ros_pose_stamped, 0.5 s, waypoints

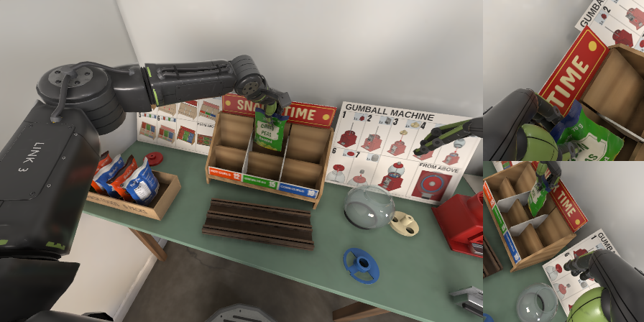R 377 -323 337, 0 1 -100, 89 46 0, 96, tips 15 -12 123, 21 106 124, 4 106 125, -13 107 122, -28 104 102. L 633 -6 244, 17 -3 -98, -80 58 -16, 4, tips 18 -36 125, 22 -55 126, 5 -54 124, -13 -57 121, -27 -62 109. Base. Head 9 45. Camera 103 11 582, 70 11 -71, 16 -99 0
right_pose: {position: {x: 0.3772, y: -0.3229, z: 0.3371}, orientation: {x: -0.522, y: -0.853, z: -0.006, w: 0.005}}
right_gripper: {position: 0.0960}
right_thumb: {thumb_x: 0.0149, thumb_y: -0.0120, thumb_z: 0.1231}
right_index: {index_x: 0.0211, index_y: 0.1056, index_z: 0.1242}
right_middle: {middle_x: 0.0040, middle_y: 0.1063, middle_z: 0.1253}
right_ring: {ring_x: -0.0125, ring_y: 0.1067, ring_z: 0.1216}
right_little: {little_x: -0.0281, little_y: 0.1044, little_z: 0.1022}
left_pose: {position: {x: 0.6332, y: -0.0061, z: 0.2438}, orientation: {x: -0.456, y: 0.886, z: -0.052, w: 0.071}}
left_gripper: {position: 0.0038}
left_thumb: {thumb_x: 0.0177, thumb_y: -0.0356, thumb_z: 0.1254}
left_index: {index_x: 0.0216, index_y: -0.0549, index_z: 0.1255}
left_middle: {middle_x: 0.0046, middle_y: -0.0538, middle_z: 0.1242}
left_ring: {ring_x: -0.0126, ring_y: -0.0575, ring_z: 0.1214}
left_little: {little_x: -0.0271, little_y: -0.0621, little_z: 0.1094}
base: {forward: 0.0000, left: 0.0000, turn_left: 0.000}
head: {pan: 0.158, tilt: 0.787}

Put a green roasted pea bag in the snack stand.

right_pose: {position: {x: 0.3775, y: -0.3235, z: 0.3367}, orientation: {x: -0.522, y: -0.853, z: -0.006, w: 0.005}}
left_pose: {position: {x: 0.6356, y: -0.0128, z: 0.2067}, orientation: {x: -0.567, y: 0.818, z: -0.044, w: 0.085}}
left_gripper: {position: 0.0000}
left_thumb: {thumb_x: 0.0168, thumb_y: -0.0404, thumb_z: 0.1238}
left_index: {index_x: 0.0213, index_y: -0.0516, index_z: 0.1244}
left_middle: {middle_x: 0.0046, middle_y: -0.0520, middle_z: 0.1233}
left_ring: {ring_x: -0.0125, ring_y: -0.0574, ring_z: 0.1214}
left_little: {little_x: -0.0272, little_y: -0.0620, little_z: 0.1094}
base: {forward: 0.0000, left: 0.0001, turn_left: 0.000}
